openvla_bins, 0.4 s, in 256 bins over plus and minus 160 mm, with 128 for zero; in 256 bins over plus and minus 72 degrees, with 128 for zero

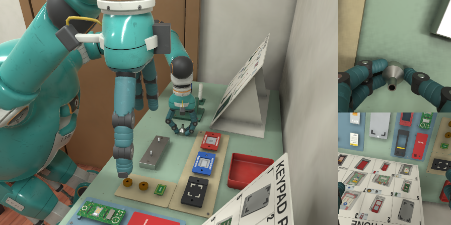R -42 19 365, 1 87 49, 9 -49 87, 126, tips 0 -75 146, 12 74 147, -12 74 147. L 46 62 979, 2 87 49, -100 -2 8, 19, tips 0 19 145, 12 -17 146, -12 -17 146. Base. Camera 552, -1 -87 -49

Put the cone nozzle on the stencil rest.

128 128 128 128 128 128 255 128 128 128 128 128 128 128 128 128 128 119 123 128 128 128 69 128 137 129 128 118 128 128 118 128 128 128 128
